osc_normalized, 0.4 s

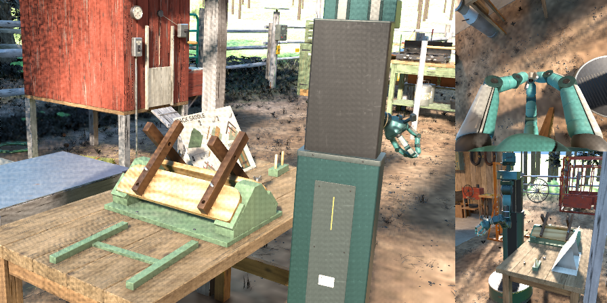R 414 -167 177, 7 -66 -75, -54 61 -58, 12, tips 0 -15 151, 13 7 151, -11 6 151. Base. Camera -1617 -276 641, 89 38 -25, 40 -92 4

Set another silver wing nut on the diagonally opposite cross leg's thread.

[0.000, 0.000, 0.000, 0.000, 0.000, 0.000, 1.00, 0.000, 0.000, 0.000, -0.006, 0.003, -0.003, 0.000, 0.000, 0.000, -0.226, 0.000, 0.011]
